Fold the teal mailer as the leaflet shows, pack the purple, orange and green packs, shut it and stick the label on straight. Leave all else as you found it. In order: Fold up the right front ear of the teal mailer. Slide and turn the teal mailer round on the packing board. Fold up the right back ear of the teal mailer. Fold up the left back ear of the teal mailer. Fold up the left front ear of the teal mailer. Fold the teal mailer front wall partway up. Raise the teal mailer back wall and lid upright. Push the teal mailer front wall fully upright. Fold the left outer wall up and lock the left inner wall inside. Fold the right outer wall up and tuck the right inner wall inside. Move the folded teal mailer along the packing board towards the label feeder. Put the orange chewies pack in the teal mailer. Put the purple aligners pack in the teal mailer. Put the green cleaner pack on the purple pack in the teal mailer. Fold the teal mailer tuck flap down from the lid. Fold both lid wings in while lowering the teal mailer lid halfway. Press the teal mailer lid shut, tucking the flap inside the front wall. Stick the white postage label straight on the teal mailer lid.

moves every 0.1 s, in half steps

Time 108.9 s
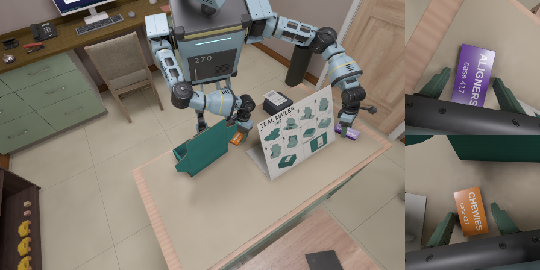C552 R527729413482595475420500560063e463655424 L669727411518595474432493427077e637645494

hold
R500500500500500500497 L500500500500500500497
hold
R500500500500500500497 L500500500500500500497
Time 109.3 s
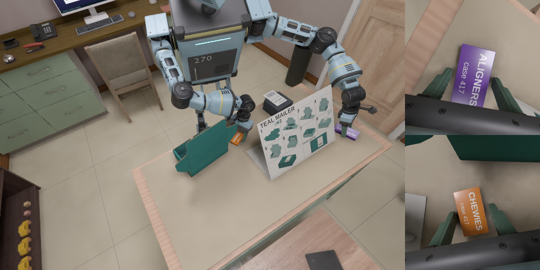C552 R527729413482595475420500560057e463655424 L669727411518595474432493427071e637645494

hold
R500500500500500500497 L500500500500500500497
hold
R500500500500500500497 L500500500500500500497
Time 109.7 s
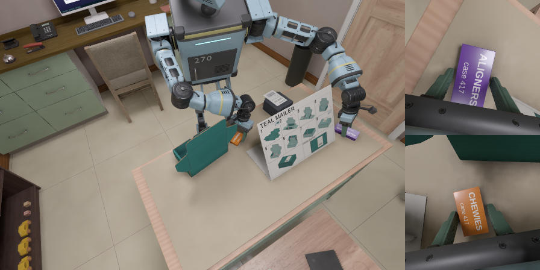C552 R527729413482595475420500559051e463655424 L669727411518595474432493427065e637645494

hold
R500500500500500500497 L500500500500500500497
hold
R500500500500500500497 L500500500500500500497
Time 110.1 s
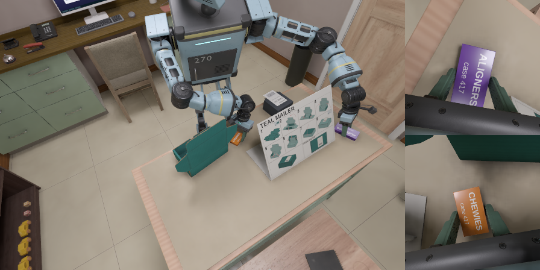C552 R527729413482595475420500559045e463655424 L669727411518595474432493427059e637645494

hold
R500500500500500500497 L500500500500500500497
hold
R500500500500500500497 L500500500500500500497
L500500500500500500497
R500500500500500500497 L500500500500500500497
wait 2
R500456500 L503468512502500501497
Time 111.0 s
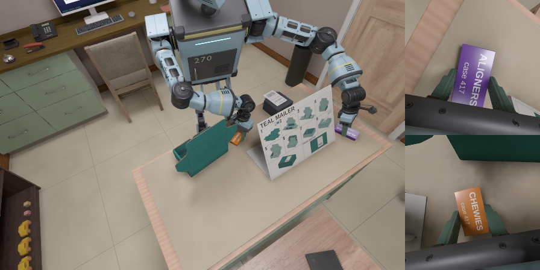C552 R527729413482595475420500559044e463655424 L669727412518595474432493427057e637645494

R498410501500498500500e491450480 L505438528505500503500
R491396506500492500500e481440476 L497438559512502505500
R484410517500484500500e474450480 L485460586520506507500
R473440524500476500500e462466483 L479470601523506509500
